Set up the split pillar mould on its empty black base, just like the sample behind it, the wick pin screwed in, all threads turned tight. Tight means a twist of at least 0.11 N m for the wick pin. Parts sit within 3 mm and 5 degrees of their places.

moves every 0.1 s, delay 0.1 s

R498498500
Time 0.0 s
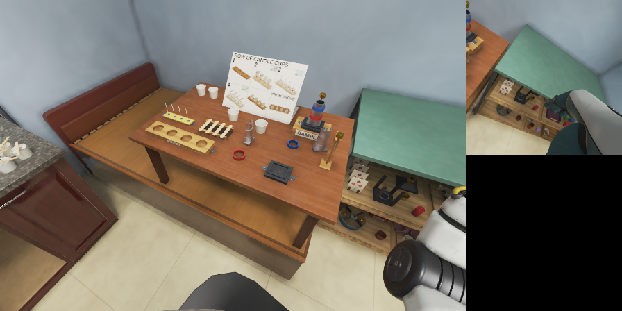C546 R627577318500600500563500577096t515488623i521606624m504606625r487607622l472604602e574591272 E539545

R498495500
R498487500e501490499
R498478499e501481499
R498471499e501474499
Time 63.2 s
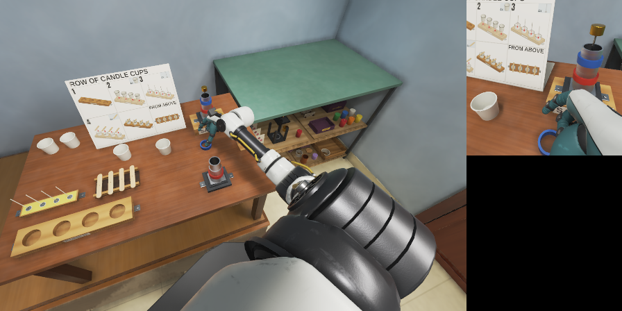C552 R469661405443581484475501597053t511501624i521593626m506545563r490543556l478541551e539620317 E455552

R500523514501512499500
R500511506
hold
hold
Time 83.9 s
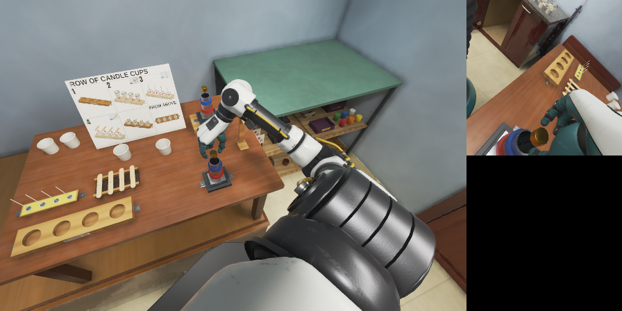C552 R483637363500600500412500452021t516522625i515572626m507543573r490540563l479539558e559607324 E455552

Rr500500502l500500501
hold
Rt500501500i500497500
R499499499500498500500t500506499i500493499m500500499
R499499499500493500500t500501500i500497500m499500500
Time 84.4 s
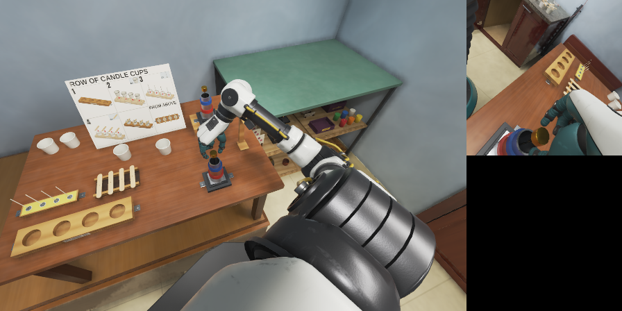C552 R483637363500600500412500452018t516523624i515570626m507543574r490540565l478539559e558607324 E455552

R499498499500480500500t499501500r500500501
R500498499500470500500m500500501
R499498499500475500500
hold
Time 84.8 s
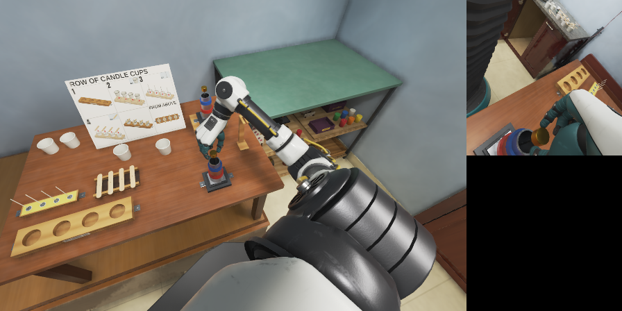C552 R483637363499600500431499427017t515524624i516569626m506543574r490540566l478539559e548610326 E455552

hold
hold
hold
hold
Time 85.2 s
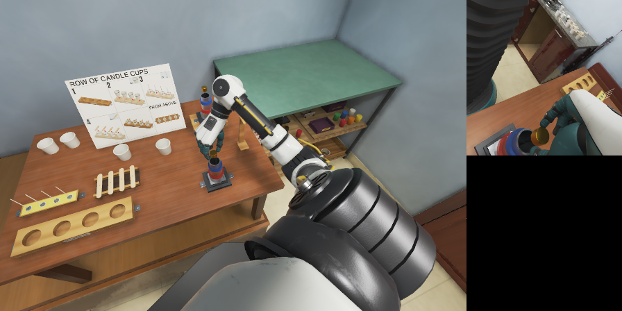C552 R483637363500600500433500426017t515524624i516569626m506543574r490540566l478539559e547610326 E455552

R499499499500501500500t500506500i499494500
R499499499500503500500
R500499499500505500500i500495499
R500498499500508500500t500505499i501493498m500500499r500500499
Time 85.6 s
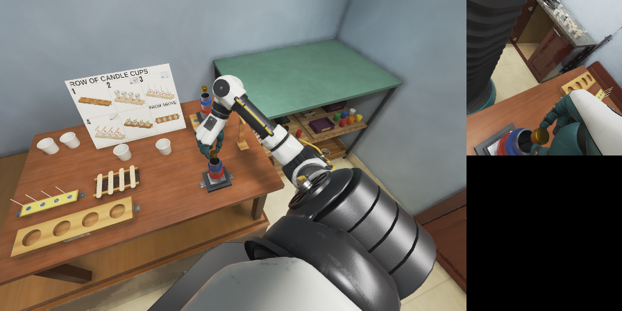C552 R483637363500600500430500429011t515528625i515565626m507543574r490540566l478539559e548610326 E455552

R500498499500515500500t501510497i502489496m500500497r500500497l501501498
R500498499500524500500l501501497
R500499499501537500500t502511497i502489497m500500497r500500497
R500498499501547500500t503514496i502486496m500500497r500500497l501500498
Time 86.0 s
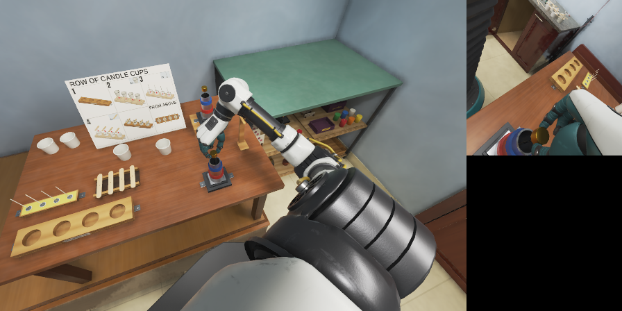C552 R483637363500600500411500454009t514529624i516564625m507543572r490540563l479540557e559607324 E455552

R500498498500552500500t503518495i503482494m500500497r500500497l500500498
R500498498500551500500t503517495m500500497r500500497l500500498
R499498498500549500500t503515496i502482495m500500497r500500497l500500498
R499498498501550500500t504513496i501484495m500500497l500501498
